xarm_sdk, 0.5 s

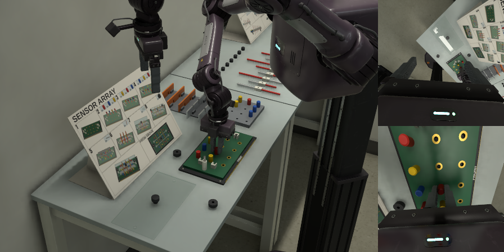R 235 -231 890, 0 0 -100, -71 71 0, 14. L 512 -12 1336, 0 0 -100, 0 -100 0, 110. Base. Camera 764 1111 1967, -25 -79 -56, -95 30 0
right.set_servo_cartesian([235.3, -231.0, 889.9, -180.0, -0.3, -135.1])
right.set_gripper_position(112)
left.set_servo_cartesian([512.0, -12.3, 1335.9, -179.9, 0.1, 0.0])
left.set_gripper_position(850)
base.move(0.0, 0.0, 0.0)

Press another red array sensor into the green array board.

right.set_servo_cartesian([236.0, -231.3, 889.6, -180.0, -0.2, -135.1])
right.set_gripper_position(236)
left.set_servo_cartesian([511.9, -12.0, 1336.0, -179.9, 0.2, 0.0])
